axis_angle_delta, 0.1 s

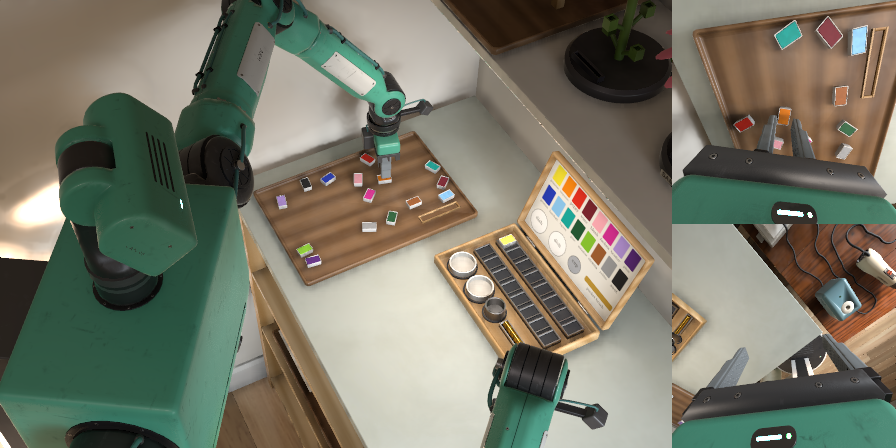R 541 51 237, 0 0 -100, 0 -100 0, 110. L 283 773 47, 1 -1 -100, 27 -96 1, 22. Camera 401 -592 1509, -11 63 -77, 99 12 -4

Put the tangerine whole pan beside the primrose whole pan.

right position: 0.0 0.0 0.0
left position: 0.0 0.1 -0.4; rotation: 0.63 0.72 0.28 0.1
